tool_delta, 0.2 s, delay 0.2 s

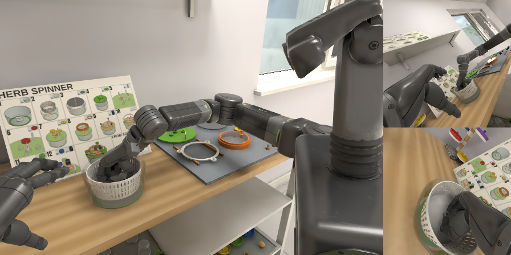R -206 445 589, 0 100 0, -100 0 7, 5, tips 19 32 107, 18 60 108, 6 45 62, -10 43 56, -22 42 51. L -225 286 322, 12 64 76, -10 77 -63, 96, tips 15 12 123, 21 -106 124, 4 -106 125, -13 -107 122, -28 -104 102. Base. Camera 467, 1 40 92, 100 -2 0

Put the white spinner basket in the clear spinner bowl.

R500500509500500500495t500509496i502488492m500500500r500500500l500500500 L500500500 B500500500
